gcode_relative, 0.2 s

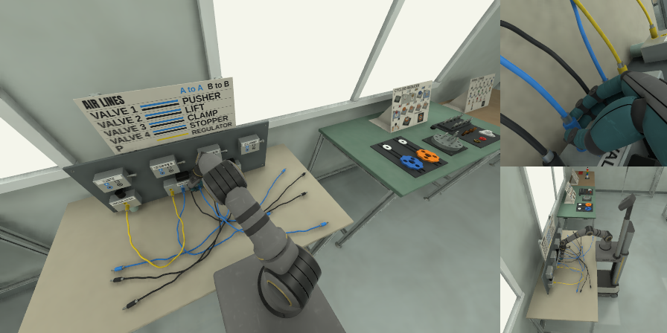R 581 161 82, 30 -22 -93, -2 97 -24, 9, tips 13 28 104, 19 50 105, 6 49 105. Base. Camera 13 127 759, 64 -28 -72, -40 -92 0

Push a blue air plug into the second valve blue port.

G91 G1 X3.3 Y-1.1 Z0.6 A0.0 B0.1 C0.5 S0.0
M100 (thumb) 0.1 3.7 -3.4
M100 (index) -0.3 -1.8 -1.0
M100 (middle) -0.8 -1.8 -0.5
